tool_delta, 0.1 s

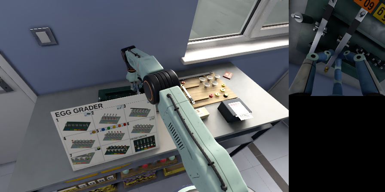R -52 641 646, 10 99 -1, -98 10 -19, 9, tips 0 -17 147, 7 8 143, -6 8 143. Base. Head -15 48. Camera 704, 0 74 67, 100 0 0

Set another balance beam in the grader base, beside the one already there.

R500501506501500500491t500515493i493493495m507492495 B500500500
